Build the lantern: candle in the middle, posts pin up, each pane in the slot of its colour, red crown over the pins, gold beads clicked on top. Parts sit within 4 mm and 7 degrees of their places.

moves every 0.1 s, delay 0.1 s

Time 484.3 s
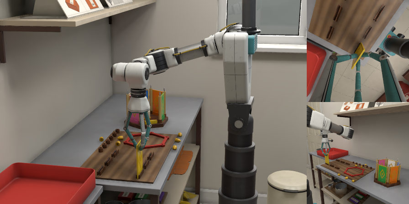C516 R484672684500600500598500478011t500493700i512508700m488508700e502606771

Rt500507497i498495499m501495499
Rt500507497i498494499m501494499
Ri498494498
hold
hold
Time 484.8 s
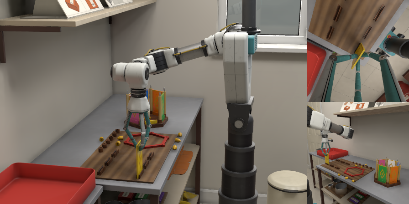C516 R484672684500600500598500478010t500493700i511507700m488507699e502606771

R501487499
R501476500
R502468508500502500500
R503469521501505500500
R505475543501509500500
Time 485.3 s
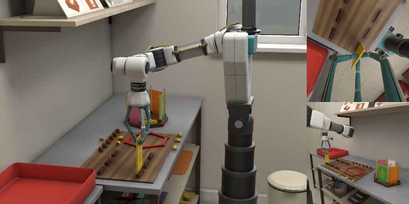C516 R484666685500600500597500477010t500493700i511507699m488507699e502603771

R506481563500513500500
R508489579500516500500
R510495586500518500500
R510499588501519500500
R510501588501520500500
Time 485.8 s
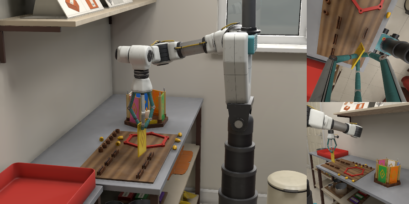C516 R487660713499600499591500458010t500493699i511507699m488507699e508600795

R510501588501520499500
R510502588500519499500
R510502588500519499500
R509502588501519500500
R509501588501519500500
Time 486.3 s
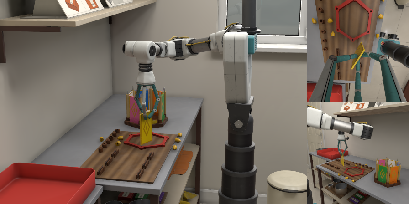C516 R490661749500600499576500435009t500493699i511507699m488507699e530600824

R509501588501519500500
R510501588501519500500
R510502588501519499500
R509501588501519500500
R509502588501519500500
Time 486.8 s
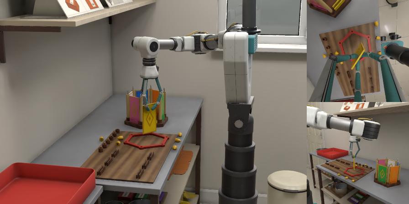C516 R494662785500600500556500417009t500493699i511507699m488507699e558596843

R509501589501519500500
R509501588501519500500
R506501587501517500500
R502500583501514500500
R497499571501509500500
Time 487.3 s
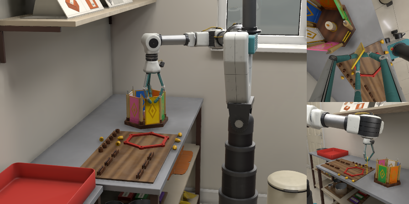C516 R497663822500600500533500406009t500493699i511507699m488507699e580591850

R493499555e508493502
R493499533e502495501
R496498516e499498500
Re501500500
hold
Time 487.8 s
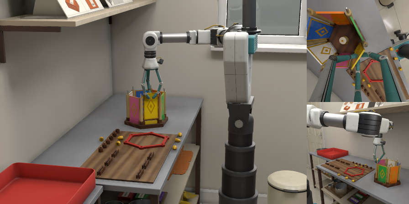C516 R495663840500600500528500404009t500493699i511507699m488507699e583589850

hold
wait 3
R500499497500500501500
R501500497499500501500
R501501497
R501503498
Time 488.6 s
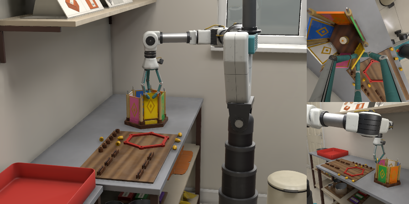C516 R495663840499600500528500404009t500493699i511507699m488507699e583589850

R501504498
R501505498
R501505499
R500505499
R500505499
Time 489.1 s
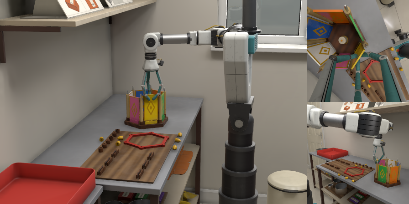C516 R495666840499600499528500404009t500493699i511507699m488507699e584590850

R500505498
R501505498
R501505499
R501505499
R501504499
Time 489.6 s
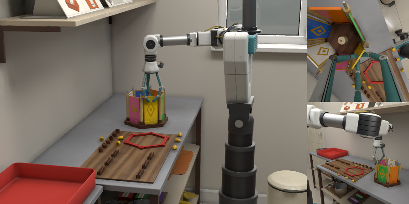C516 R495668840499600499528500404009t500493699i511507699m488507699e584590850

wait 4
Rt500501500i500499500m501500500
Rt500499500i500500501m500500501
R500498499i501500500m499500500
R500497499t500499500i502500500m498500500
R500495499t500498499i502501499m497501499
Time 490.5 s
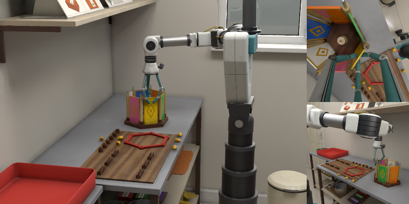C516 R495669840499600500528500404012t500491700i512508700m488507700e584591850

R501491498t500498500i503501500m497501500
R501483498t500489500i507504500m493504500
R501475497t500484500i511506500m489506500
R503472490t500482500i514508500m486508500
R505474479t500483500i515509500m485509500
